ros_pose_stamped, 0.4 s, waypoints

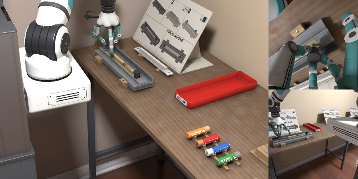R 446 486 946, 0 0 -100, 99 10 0, 21, tips 0 -18 145, 89 -29 145, 11 16 146, -11 14 145, -89 -29 145. Camera -212 -1262 1812, 35 78 -51, 92 -40 2
pose: {position: {x: 0.4455, y: 0.4862, z: 0.9464}, orientation: {x: -0.671, y: -0.742, z: -0.002, w: 0.000}}
gripper: {position: 0.0206}
thumb: {thumb_x: 0.0000, thumb_y: -0.0175, thumb_z: 0.1449}
index: {index_x: 0.0890, index_y: -0.0290, index_z: 0.1450}
middle: {middle_x: 0.0111, middle_y: 0.0158, middle_z: 0.1457}
ring: {ring_x: -0.0109, ring_y: 0.0144, ring_z: 0.1448}
little: {little_x: -0.0892, little_y: -0.0290, little_z: 0.1449}

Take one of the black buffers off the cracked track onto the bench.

pose: {position: {x: 0.4455, y: 0.4766, z: 0.9624}, orientation: {x: -0.671, y: -0.741, z: -0.001, w: 0.000}}
gripper: {position: 0.0057}
thumb: {thumb_x: 0.0000, thumb_y: -0.0025, thumb_z: 0.1359}
index: {index_x: 0.0887, index_y: -0.0290, index_z: 0.1454}
middle: {middle_x: 0.0009, middle_y: 0.0023, middle_z: 0.1362}
ring: {ring_x: -0.0005, ring_y: 0.0038, ring_z: 0.1363}
little: {little_x: -0.0888, little_y: -0.0290, little_z: 0.1453}
